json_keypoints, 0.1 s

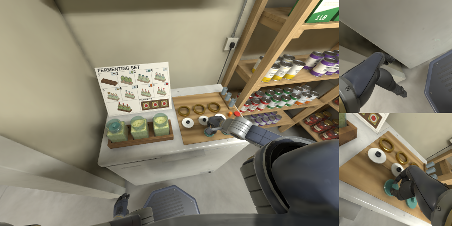R 377 -326 892, 0 0 -100, 100 -9 0, 4, tips 16 33 124, 16 61 125, 7 44 71, -10 40 63, -21 39 57. L 171 236 521, 0 0 -100, -100 1 0, 96, tips 15 12 123, 21 -106 124, 4 -106 125, -13 -107 122, -28 -104 102. Base. Head -14 52. Camera 104 -20 1483, 60 -15 -78, -25 -97 0
{"right": {"points": [377.2, -326.3, 1011.9, 365.2, -324.7, 891.9, 388.9, -326.9, 891.9], "thumb": [15.5, 33.4, 124.1], "index": [15.9, 60.5, 124.7], "middle": [6.6, 43.7, 70.9], "ring": [-10.0, 40.0, 63.0], "little": [-21.0, 39.2, 56.6]}, "left": {"points": [170.9, 235.6, 640.9, 113.2, 236.4, 520.8, 229.2, 235.6, 521.0], "thumb": [15.1, 12.0, 123.1], "index": [21.1, -105.7, 124.2], "middle": [4.0, -106.2, 125.3], "ring": [-12.5, -106.9, 121.5], "little": [-28.1, -104.4, 102.2]}, "base": [0.0, 0.0, 0.000], "head": [-0.250, 0.901]}

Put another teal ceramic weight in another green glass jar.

{"right": {"points": [381.5, -305.4, 1037.1, 371.4, -304.2, 917.1, 391.3, -306.1, 917.1], "thumb": [15.5, 42.4, 121.1], "index": [16.9, 51.5, 121.7], "middle": [6.6, 43.7, 68.5], "ring": [-10.1, 40.0, 60.7], "little": [-20.0, 40.2, 54.6]}, "left": {"points": [171.0, 236.0, 640.9, 113.2, 236.6, 520.8, 229.2, 235.7, 521.0]}, "base": [0.0, -0.1, 0.000], "head": [-0.248, 0.900]}
